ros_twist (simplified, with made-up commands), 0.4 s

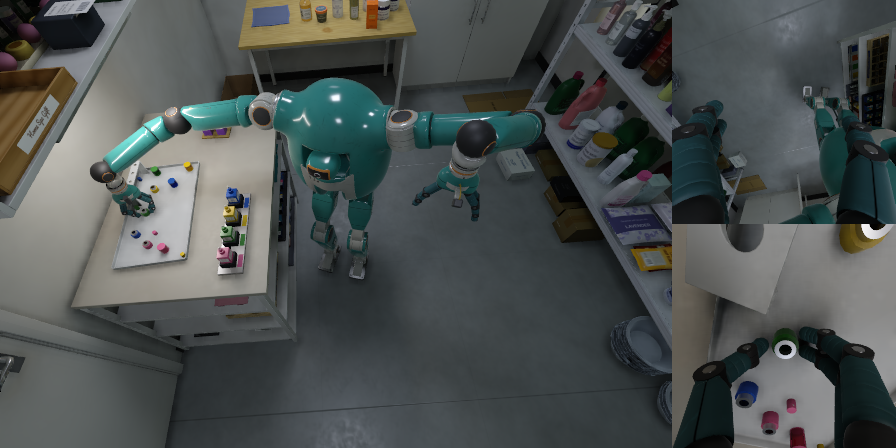R 382 -702 873, 0 1 -100, -76 65 0, 33, tips 0 -26 146, 12 25 147, -12 24 147. L 309 388 1193, 0 0 -100, 0 -100 0, 126, tips 0 75 145, 12 -74 147, -12 -74 147. Base. Camera 818 278 1874, -49 -19 -85, -28 96 -5

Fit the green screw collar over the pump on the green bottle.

right_twist: {linear: {x: 0.000, y: 0.000, z: 0.000}, angular: {x: 0.00, y: 0.00, z: 0.00}}
right_gripper: {position: 0.023}
right_thumb: {thumb_x: 0.000, thumb_y: 0.013, thumb_z: 0.000}
right_index: {index_x: 0.000, index_y: -0.015, index_z: 0.000}
right_middle: {middle_x: 0.000, middle_y: -0.013, middle_z: 0.000}
left_twist: {linear: {x: 0.000, y: 0.000, z: 0.000}, angular: {x: 0.00, y: 0.00, z: 0.00}}
left_gripper: {position: 0.126}
left_thumb: {thumb_x: 0.000, thumb_y: 0.000, thumb_z: 0.000}
left_index: {index_x: 0.000, index_y: 0.000, index_z: 0.000}
left_middle: {middle_x: 0.000, middle_y: 0.000, middle_z: 0.000}
cmd_vel: {linear: {x: 0.000, y: 0.000}, angular: {z: 0.000}}
